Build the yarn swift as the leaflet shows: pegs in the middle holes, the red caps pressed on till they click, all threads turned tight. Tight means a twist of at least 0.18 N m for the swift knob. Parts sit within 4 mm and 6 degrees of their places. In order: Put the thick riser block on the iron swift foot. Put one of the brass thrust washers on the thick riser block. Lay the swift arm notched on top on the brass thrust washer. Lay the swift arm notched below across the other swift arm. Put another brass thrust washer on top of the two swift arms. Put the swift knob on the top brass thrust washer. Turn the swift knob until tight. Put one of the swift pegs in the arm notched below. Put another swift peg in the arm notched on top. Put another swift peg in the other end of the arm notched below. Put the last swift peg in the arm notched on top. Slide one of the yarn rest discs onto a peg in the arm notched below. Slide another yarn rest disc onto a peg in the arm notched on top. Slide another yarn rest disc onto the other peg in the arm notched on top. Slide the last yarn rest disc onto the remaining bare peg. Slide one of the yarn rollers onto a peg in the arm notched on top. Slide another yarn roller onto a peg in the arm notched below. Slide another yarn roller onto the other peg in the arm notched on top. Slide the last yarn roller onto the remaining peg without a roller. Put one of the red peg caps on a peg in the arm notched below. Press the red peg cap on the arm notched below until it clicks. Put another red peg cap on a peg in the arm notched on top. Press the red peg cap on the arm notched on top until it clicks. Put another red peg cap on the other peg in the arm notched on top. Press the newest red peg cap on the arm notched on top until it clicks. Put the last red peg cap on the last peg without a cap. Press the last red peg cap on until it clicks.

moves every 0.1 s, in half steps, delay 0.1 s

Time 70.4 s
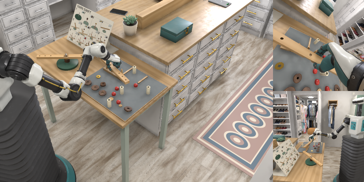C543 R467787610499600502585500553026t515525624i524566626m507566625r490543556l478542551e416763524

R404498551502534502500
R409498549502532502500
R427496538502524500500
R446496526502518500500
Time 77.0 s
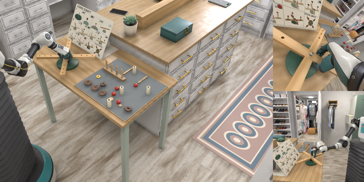C543 R381804653500600507600500507026t515525624i524566626m506566625r490543556l478542551e331760571

Rt499500500i500499500m500499500
R498494498t500498500i500502500m500502500
Rt500496500i500504500m500504500
R496494500t500493500i500509500m500509500r500499502l500499501
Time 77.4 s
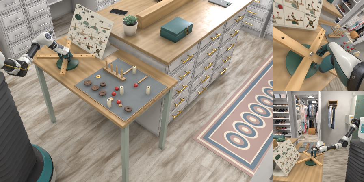C543 R381804653499600507600500508030t515523624i524568626m506568625r490543556l478542551e331760571

Rr501496503l501497503
Rt500497500i500504500m500504500r500499505l501498505
Rr500499503
Rt500501500r500501505l500500502
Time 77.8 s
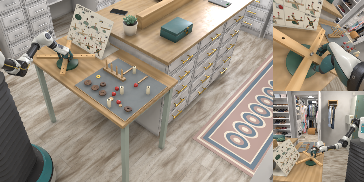C543 R380803653499600507600500508043t515517624i524576626m506576625r490541560l479539555e331760571

R498486498l500500502
R498470498r500501503
R498452498r500500502l500500502
R498438498
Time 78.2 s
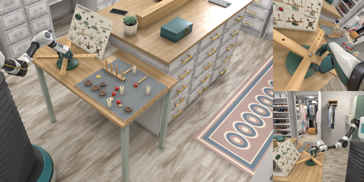C543 R381800653499600507600500508042t515518624i524576626m506575625r490542564l478539557e331760571

R498438498l501500502
R498450498r500499501
R498468498
hold
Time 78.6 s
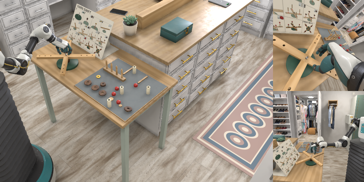C543 R381789653499600507600500508042t515518624i524576626m506575625r490541565l479539559e331758573

hold
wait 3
Rt499497501i499504501m500496498
Rt500488501i497514501m499482487
Rt500478500i495522500m499470468
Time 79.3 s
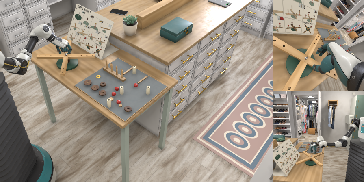C543 R381789653499600507600500508043t515517625i524577626m506575625r490540566l479539559e331758573

Rt500475498i493523497m500475458
Rt500481497i494516496m501487465
Rt500490498m501498485
Rm501499494
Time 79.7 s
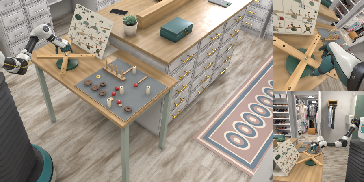C543 R381789653499600507600500508066t515492624i516602625m505544582r490540566l479539559e331758573

Ri500501500m500500496
hold
hold
R519500489500496498500t500513502i500485502
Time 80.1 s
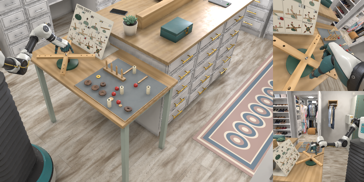C543 R381789653499600507600500508072t515488623i515606623m506544575r490540566l479539559e331758573

R542508477498492498500t500516500i500482498
R567516463498488500500t500514499i500485496
R583518456498484500500t500509493i500487484
R589520451498482498500t501511487i501489485
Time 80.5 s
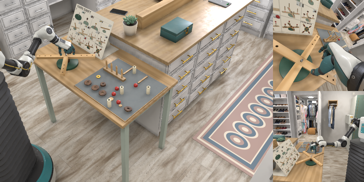C543 R389791649500600506599500513048t515503624i515588622m506544574r490540566l479539559e336761569

R590520449498480498500t501511485i501491489
R591522451498480498500t500506490i501497496
R591520451498482498500t500505494i500499499
R591522451496482498500t499501500i500498499
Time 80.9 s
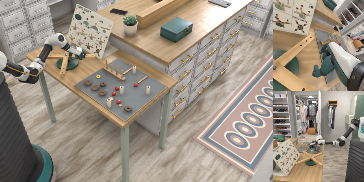C543 R408796639500600504596499527029t516515609i516576608m506544574r490540566l479539559e351764559

R591520451496482500500t500506500i501493498m500500498r500500498l500500499
R591520451498482500500t500501499i500500501m501500500r500500501l500500501
R589522451498482498500i500502501m500500501r500500501l500500501
R581524454498484498500m500500501l500500501
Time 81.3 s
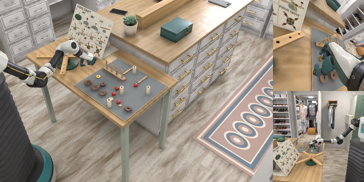C543 R427801630499600501592500539023t516519608i517571606m506544573r490540565l479539559e365763550

R565526463500486498500
R540528477500492498500
R513528491500496500500
R498516498
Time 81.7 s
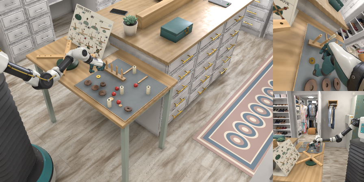C543 R442808622500600500588500548026t516518606i517575608m506544574r490540566l479539560e374760544

hold
R498496498
hold
hold
hold
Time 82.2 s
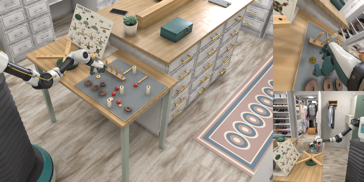C543 R442810622500600500588500548026t516518606i517575608m506544574r490540566l479539560e373760544

R498514500
R498532500500500498500
R496540498
R498536498
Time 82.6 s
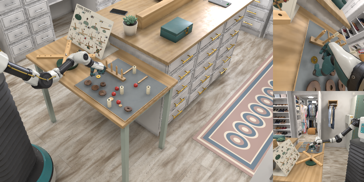C543 R442815622500600500588500548026t516518606i517575608m506544574r490540566l479539560e372761545

R498530498
R498522498
R498510498
hold
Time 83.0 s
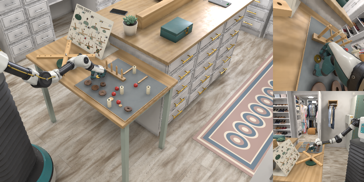C543 R442821622501600500587500548026t516518606i517575607m506544574r490540566l479539560e371761547

hold
Rt501505500i500496500
hold
Ri500495500
Ri500496501
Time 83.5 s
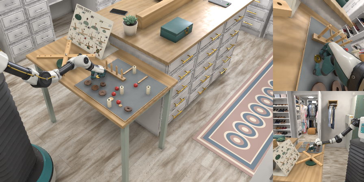C543 R442821622501600500587499548022t516521606i517573607m506544574r490540566l479539560e371761548

Ri500496501
Ri500496501
Rt500503500i500496500
Rt501504500i501495500
Rt500500501i500498500
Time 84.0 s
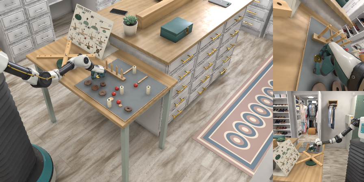C543 R442821622501600500587499548016t517524606i517567607m506544574r490540566l479539560e371761548

Rt500501500r500500499l500500499
Rt500503499i500497499m500500497r500500497l501500497
R496502496500500500500
Rt501504499i501496499m500500497r500500497l501500497
Rm500500497r500500497l500500497
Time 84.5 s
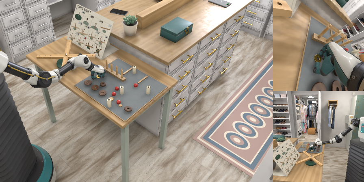C543 R442821622501600500587499549015t517525606i517567607m506544571r490540564l479539557e371761548

hold
Rt500503499m500500497r500500497l500500498
R498496498
R498488498m500500497r500501498l500501498
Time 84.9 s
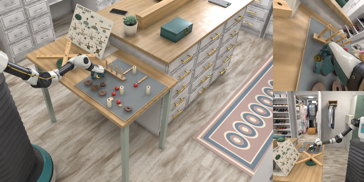C543 R442821622501600500587499549015t517525606i518567607m506544568r490540560l479539554e371761547

R498476498
R496468500t500501499i500496499m500501498l500501499
R486458505i500497499m500501500r499501500l500501500
R471448514m500500501l500500501
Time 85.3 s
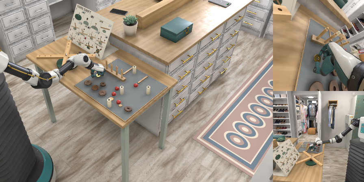C543 R442817623501600500587500548015t517526607i517567608m506544565r490541559l479540553e371761546

R450446530500498500500m500500502r500500501
R425454546500496500500l501500501
R410462557500496500500
R406464559500496500500
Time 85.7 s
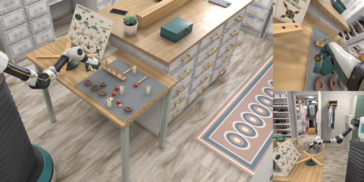C543 R430808630501600500587499550015t517526606i517567608m506544567r490541560l479540554e368763547

R408466557500496500500
R408466557500496500500
R408466557
R410464555500496500500
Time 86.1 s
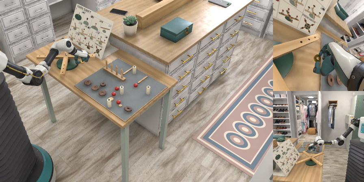C543 R411801642501600500585499552015t517526606i517567608m506544567r490541560l479541554e356765556

R408466555
R412466555500496500500
R416468552500496502500
R427472546
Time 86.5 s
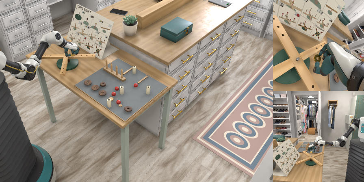C543 R393795653501600500584499554015t517526606i517567608m506544567r490541560l479541554e343762566

R439482537500498500500
R452494528
R467506516500498500500
R484516507
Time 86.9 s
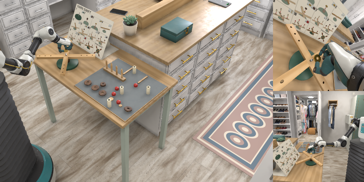C543 R381793661500600500583500555015t517526606i517567608m506544567r490541560l479541554e335759572

R496514500
R498508498
hold
hold
